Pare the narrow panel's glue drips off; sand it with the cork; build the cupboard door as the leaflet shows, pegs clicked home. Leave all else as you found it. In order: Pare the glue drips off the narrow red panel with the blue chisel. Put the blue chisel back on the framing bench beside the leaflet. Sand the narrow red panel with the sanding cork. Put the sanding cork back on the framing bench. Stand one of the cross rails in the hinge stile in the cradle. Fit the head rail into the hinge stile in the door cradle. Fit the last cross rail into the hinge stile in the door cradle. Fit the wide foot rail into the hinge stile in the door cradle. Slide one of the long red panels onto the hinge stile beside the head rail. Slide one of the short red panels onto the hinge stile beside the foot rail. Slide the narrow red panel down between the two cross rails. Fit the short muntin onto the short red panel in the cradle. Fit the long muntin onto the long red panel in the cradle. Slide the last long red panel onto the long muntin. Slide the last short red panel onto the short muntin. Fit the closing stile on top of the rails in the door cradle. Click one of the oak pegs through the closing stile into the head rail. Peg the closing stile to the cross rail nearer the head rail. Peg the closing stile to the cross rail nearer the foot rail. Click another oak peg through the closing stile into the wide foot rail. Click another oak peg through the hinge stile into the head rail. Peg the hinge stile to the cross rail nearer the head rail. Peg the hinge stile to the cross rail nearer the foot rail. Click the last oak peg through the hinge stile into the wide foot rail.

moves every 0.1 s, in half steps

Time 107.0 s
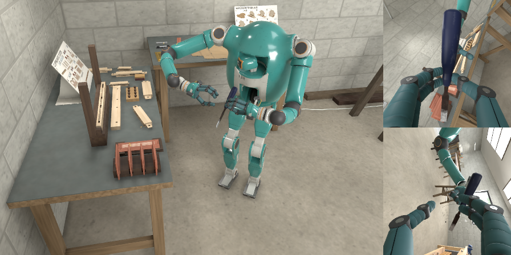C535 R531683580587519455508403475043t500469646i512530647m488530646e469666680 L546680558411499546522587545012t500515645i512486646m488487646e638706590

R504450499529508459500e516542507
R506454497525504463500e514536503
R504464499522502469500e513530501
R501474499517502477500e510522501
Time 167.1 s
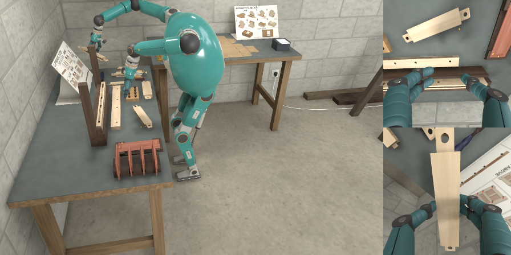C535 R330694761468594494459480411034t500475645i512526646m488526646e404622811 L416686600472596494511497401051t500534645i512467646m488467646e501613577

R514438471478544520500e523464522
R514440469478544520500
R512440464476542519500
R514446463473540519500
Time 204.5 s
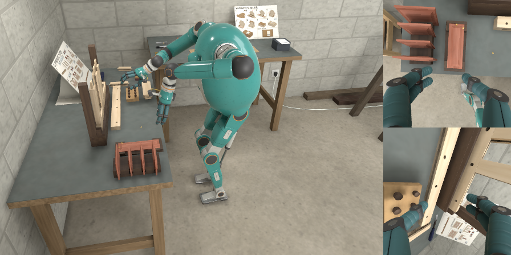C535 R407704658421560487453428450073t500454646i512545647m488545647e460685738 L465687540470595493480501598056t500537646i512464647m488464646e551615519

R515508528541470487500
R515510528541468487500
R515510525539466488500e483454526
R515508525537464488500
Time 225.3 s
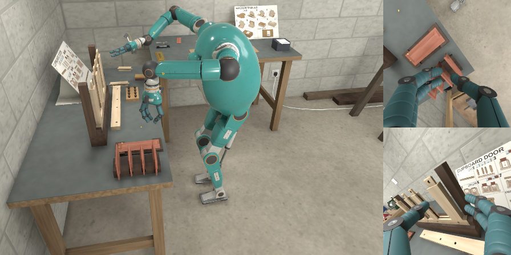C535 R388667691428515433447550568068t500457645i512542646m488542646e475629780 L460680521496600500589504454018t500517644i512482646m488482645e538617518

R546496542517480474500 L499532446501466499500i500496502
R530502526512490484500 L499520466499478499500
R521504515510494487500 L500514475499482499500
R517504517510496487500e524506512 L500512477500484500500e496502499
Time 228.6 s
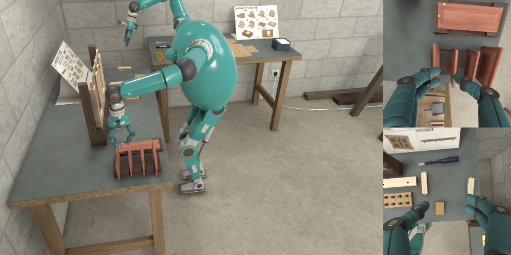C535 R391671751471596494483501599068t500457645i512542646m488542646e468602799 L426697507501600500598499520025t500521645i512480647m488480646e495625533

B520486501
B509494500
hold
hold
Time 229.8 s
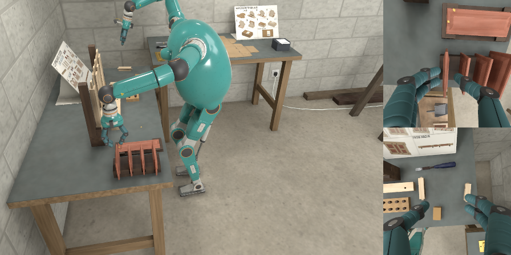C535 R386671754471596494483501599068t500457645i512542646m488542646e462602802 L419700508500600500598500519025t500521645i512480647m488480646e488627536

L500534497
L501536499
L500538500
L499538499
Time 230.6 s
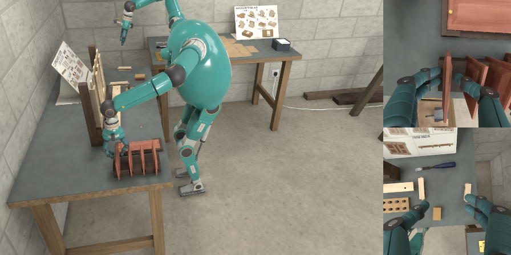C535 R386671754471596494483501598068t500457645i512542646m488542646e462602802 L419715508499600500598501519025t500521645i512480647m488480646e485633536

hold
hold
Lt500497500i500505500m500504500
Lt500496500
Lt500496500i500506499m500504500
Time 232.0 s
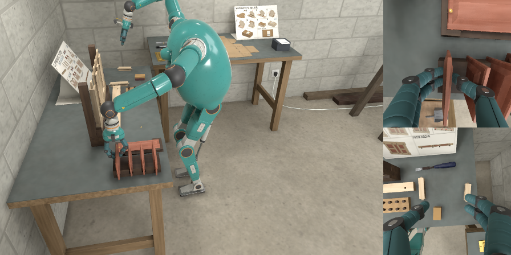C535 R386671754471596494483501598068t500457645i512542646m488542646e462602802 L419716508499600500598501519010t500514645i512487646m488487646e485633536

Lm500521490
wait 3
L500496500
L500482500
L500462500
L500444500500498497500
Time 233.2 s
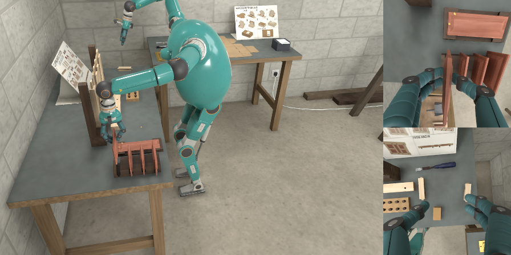C535 R386671754471596494483501598068t500457645i512542646m488542646e462602802 L419691509500600500598500520010t500514645i512488646m488487646e488626536

L485418553e507466504
L479430571e501474504
L477442578e496482504
L476446582
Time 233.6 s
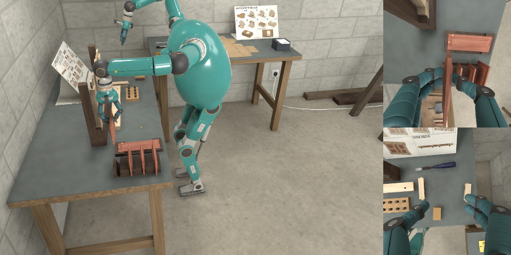C535 R386671754471596494483501598068t500457645i512542646m488542646e462602801 L414676525500600499598500520010t500514645i512488646m488487646e489620537

L476444585
L476446585
L473444585
L474444584
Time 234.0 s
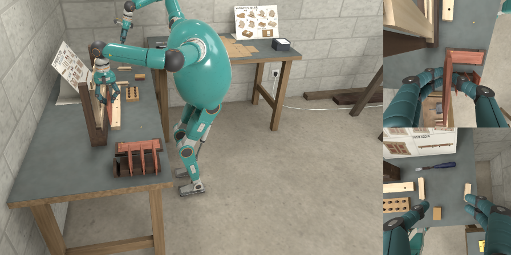C535 R386671754471596494483501599068t500457645i512542646m488542646e462602802 L409664544500600500598500520010t500514645i512488646m488487646e484617538

L474444581
L474444581e458482518
L473444582
L473444582
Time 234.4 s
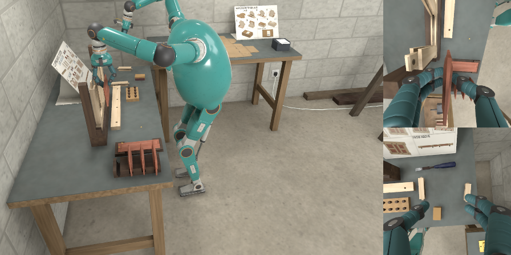C535 R386671754471596494483501599068t500457645i512542646m488542646e462602801 L403652562501600500598499520010t500514645i512488646m488487646e474614542

L473444582
L470444583e445474536
L469444581e448456545
L469446575e456448549
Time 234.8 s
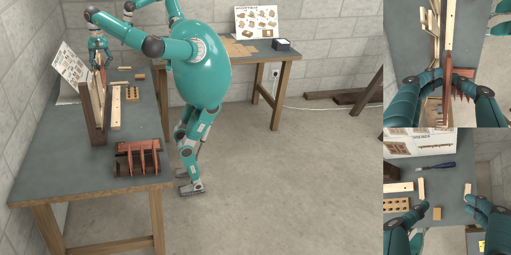C535 R386671754471596494483501599068t500457645i512542646m488542646e462602801 L398641578501600500598499520010t500514645i512488646m488487646e462607550

L469448567e464450549
L473460549e474458541
L478474529
L486486512
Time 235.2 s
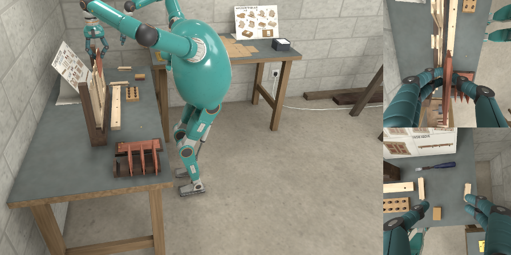C535 R386671754471596494483501599068t500457645i512542646m488542646e462602801 L392631590501600500598499520010t500514645i512488646m488487646e456599560

L494496503
hold
hold
L483498497
L463498495500500503500
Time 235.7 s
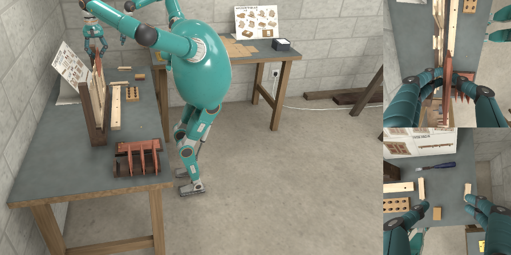C535 R386671754471596494483501598068t500457645i512542646m488542646e462602801 L390631590500600500598500520010t500514645i512488646m488487646e454599561

L456502494
L460504495499500501500
L477510498
L493516499499500501500
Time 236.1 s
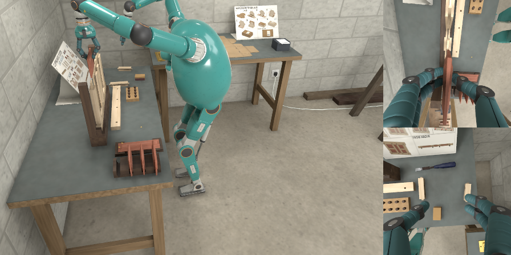C535 R386671754471596494483501599068t500457645i512542646m488542646e462602801 L382632589500600500598500520010t500514645i512488646m488487646e449600566

L499520499
L500524500
L500532500
L500536500
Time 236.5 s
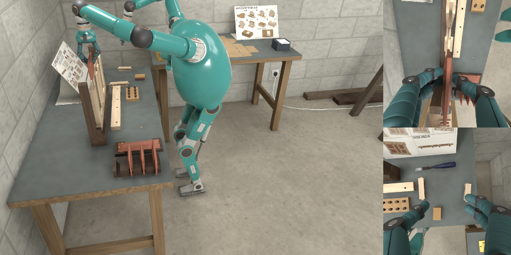C535 R386671754471596494483501598068t500457645i512542646m488542646e462602801 L381638589499600499598501520010t500514645i512488646m488487646e449602564

L503532500
L503526500e506506491
L500524500e503506494
L500526500e503506494
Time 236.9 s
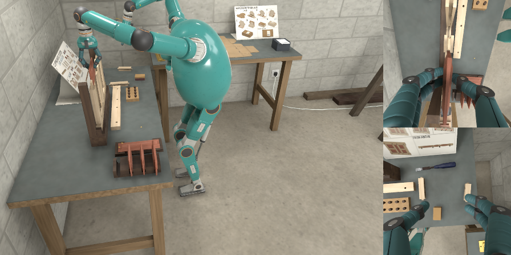C535 R386671754471596494483501599068t500457645i512542646m488542646e462602802 L382644589499600499598501520010t500514645i512488646m488487646e450605562

L500518500
hold
hold
hold
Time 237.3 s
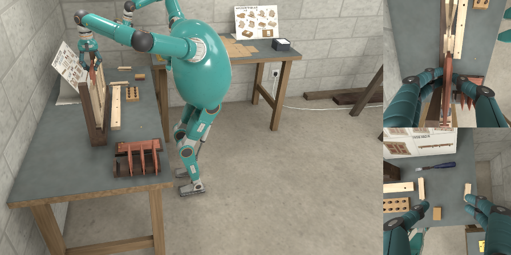C535 R386671754471596494483501599068t500457645i512542646m488542646e462602802 L382647589499600499598501520010t500514645i512488646m488487646e450605561

L500518500
L501538499500500503500
L503550497496500513500
L504554499495500523500
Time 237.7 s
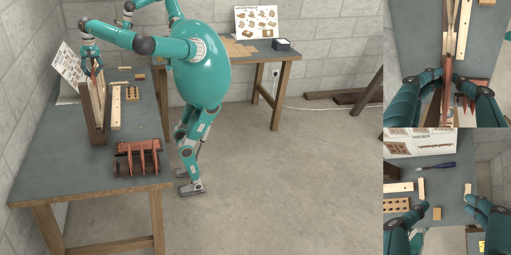C535 R386671754471596494483501598068t500457645i512542646m488542646e462602802 L382656588492600497598508520010t500514645i512487646m488487646e452608558

L507560501495500528500
L506562503495500531500i500523489
L504562501495500531500
L506562500495500531500t500477488i500525488m500523489e536516471
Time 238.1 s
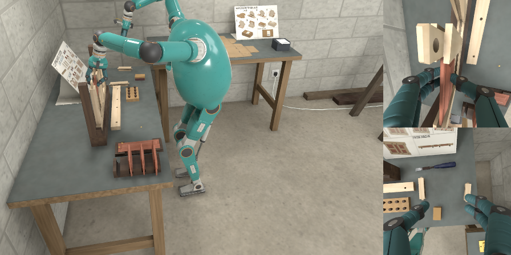C535 R386671754471596494483501598068t500457645i512542646m488542646e462602802 L382670588470595493593531519009t500512643i512486647m488486647e460613550

L506564500495500528500e527518478
L504562501496500521500t500478489i500526486m500525487e515524484
L501564501499500507500e501522493
L497564500501500496500t500480490i500527485m500526486
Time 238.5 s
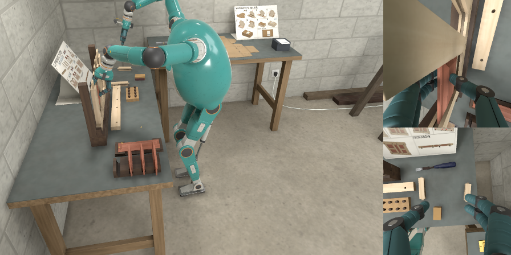C535 R386671754471596494483501598068t500457645i512542646m488542646e462602801 L383684589461592492590540519009t500511643i512485648m488485648e463617546

L496552499501500493500
L499536499501500496500
L500524500
L501518501
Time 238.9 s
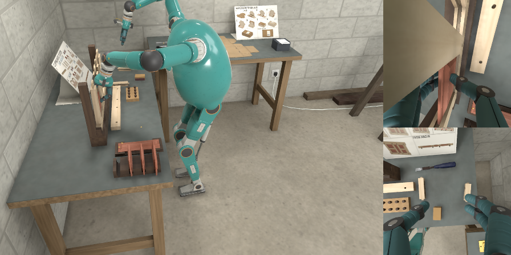C535 R386671754471596494483501599068t500457645i512542646m488542646e462602802 L382692589464593492591537519009t500512643i512486647m488485648e461621547

L500512500
hold
Lt500480491
hold
Lt500485494i500521490m500520491
Lt500495498i500508497m500507497
Lt500501500i500499500m500499500
Lt500502500i500498500m500498500
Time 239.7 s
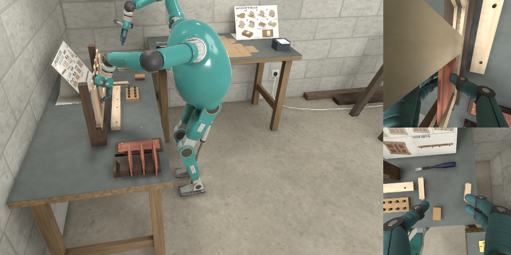C535 R386671754471596494483501599068t500457645i512542646m488542646e462602802 L382692589463593492591537519012t500513643i512484648m488484648e461622547

Lt500503500i500497499m500498499
Lt500504500i500497499m500497499
Lt500509502i500494499m500493499
Li500496499m500495499
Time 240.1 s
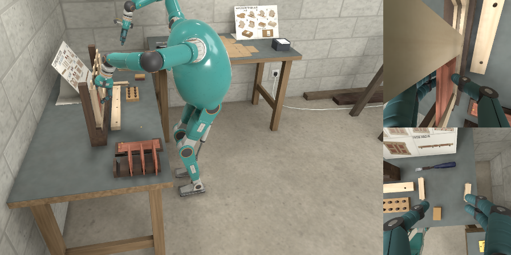C535 R386671754471596494483501598068t500457645i512542646m488542646e462602801 L382693588463593492591537519021t500518643i512480647m488480647e461622547

Lt500504502i500498500m500498500
Lt500501501
Lt500501501m500501500
hold
L500496500
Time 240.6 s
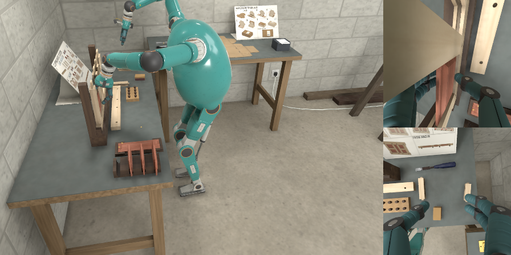C535 R386671754471596494483501599068t500457645i512542646m488542646e462602801 L382693589463593492591538519028t500523646i512478647m488478647e461622547

L500480500
L500460500
L504444501
L514438503
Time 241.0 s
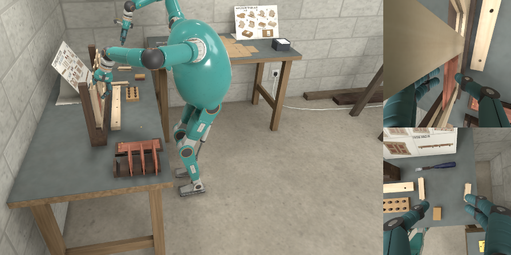C535 R386671754471596494483501598068t500457645i512542646m488542646e462602801 L383683589463593492591538519028t500523646i512478647m488478647e462619547

L547444509
L579460510500500497500e552470481
L589478491500500494500e566478475
L583496463501500493500e577488472
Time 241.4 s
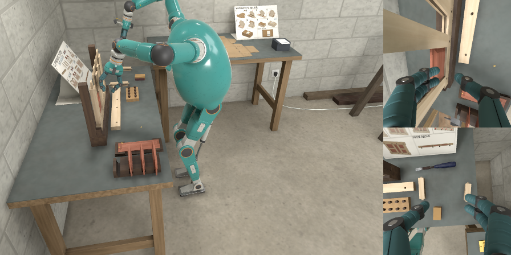C535 R386671754471596494483501598068t500457645i512542646m488542646e462602801 L399675588465593492591536519028t500523646i512478647m488478647e473613543

L563512433503500489500
L544526412503500486500
L537532405503500486500
L537530405504500487500
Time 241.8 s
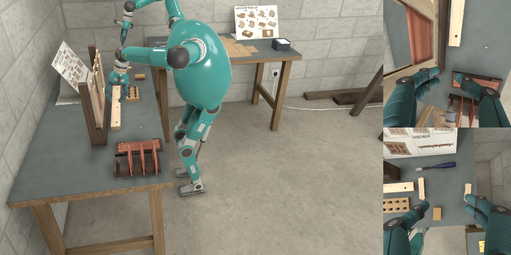C535 R386671754471596494483501598068t500457645i512542646m488542646e462602801 L410681569474596495594527520028t500523646i512478647m488478647e489614538

L537530405503500489500
L537530405501500487500
L537530402501500487500
L534530405501500487500
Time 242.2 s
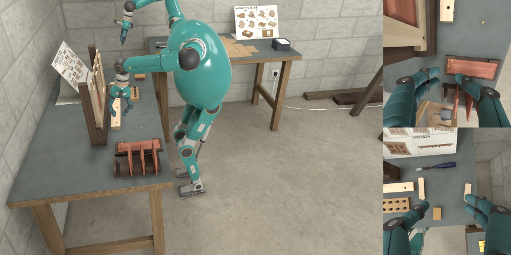C535 R386671754471596494483501598068t500457645i512542646m488542646e462602801 L418688547483598497596517520028t500523646i512478647m488478647e500615537

L535532406501500487500
L537530405503500489500
L537530405503500489500
L537530405501500487500
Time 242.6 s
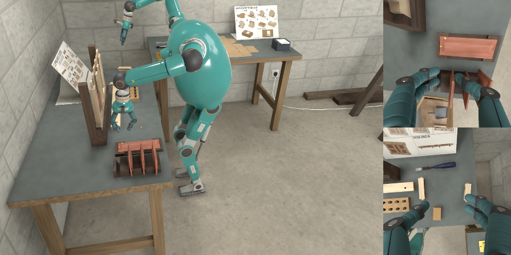C535 R386671754471596494483501598068t500457645i512542646m488542646e462602801 L426695526492600499598508520028t500523646i512478647m488478647e503616536

L535530409500500489500
L531528416501500490500
L524522435500500492500e479506499
L516514454500500494500
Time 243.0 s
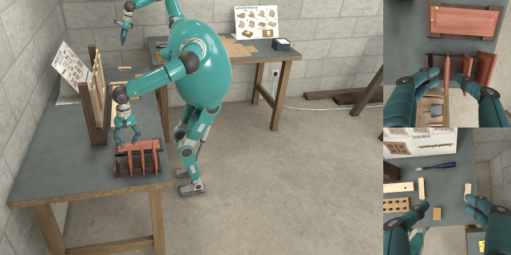C535 R386671753471596494483501598068t500457645i512542646m488542646e462602801 L433700509499600500598501520028t500523646i512478647m488478647e500618536

L507504479
L504504493
hold
hold
L500514500t500499500i500501500m500501500
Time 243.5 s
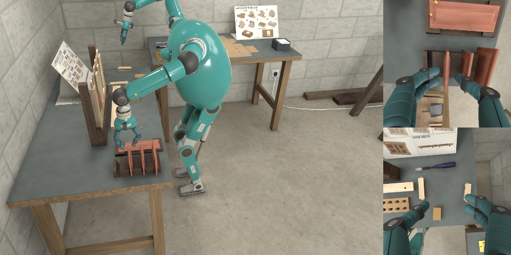C535 R386671754471596494483501599068t500457645i512542646m488542646e462602802 L434701507500600500598500520028t500523646i512478647m488478647e499618536

L500530497499502501500t500495499i500504499m500503499
L500538497t500499500i500501500m500501500
L500538500m500501500
L500536500t500501500
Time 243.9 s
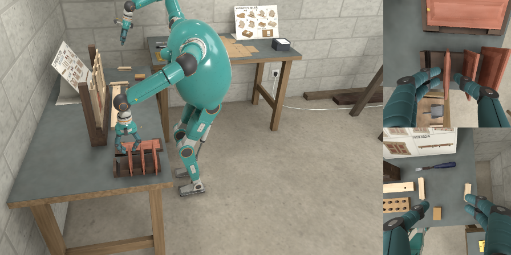C535 R386671754471596494483501598068t500457645i512542646m488542646e462602802 L433708507500600499598501519025t500521645i512480647m488479647e497621535

L500534500
L500532500
L500528500
L500516500
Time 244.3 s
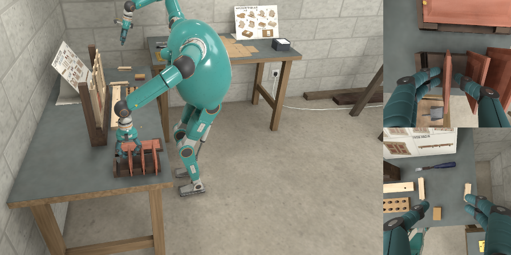C535 R386671754471596494483501598068t500457645i512542646m488542646e462602802 L433715507500600499598501519025t500521645i512479647m488479647e495623535

hold
L500500500
hold
Lt500496500i500505500m500504500
Lt500495500m500505500
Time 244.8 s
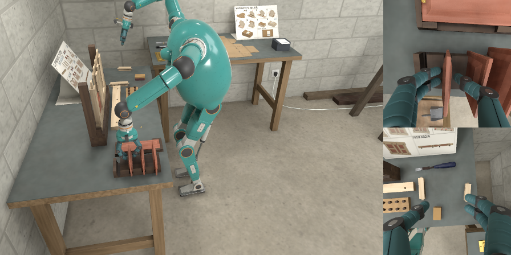C535 R386671754471596494483501599068t500457645i512542646m488542646e462602802 L433716507499600499598501519021t500520645i512481647m488481647e495623535

Li500506500m500505500
Lt500495500i500506500m500505500
Lt500495500i500506500m500505500
Lt500501500i500501500m500505500
Lt500495498i500505498m500504499
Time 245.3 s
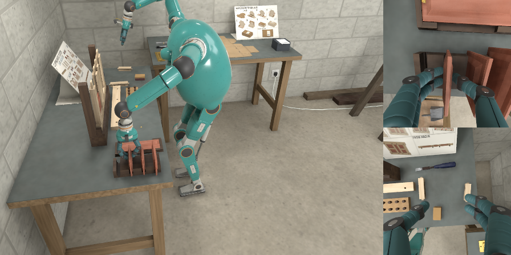C535 R386671754471596494483501599068t500457645i512542646m488542646e462602802 L433716507499600499598501519013t500516646i512486648m488486647e495623535

Lt500483492i500513494m500511495
Lt500473486i500520490m500518491
Lt500472485i500522490m500520490
Li500522490m500521490
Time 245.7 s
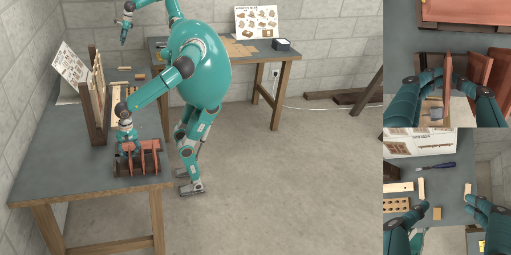C535 R386671754471596494483501599068t500457645i512542646m488542646e462602802 L433716507499600499598501519010t500514645i512487646m488487646e495623535

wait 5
L500496500
L500480500
L500460500
L500440500501498499500
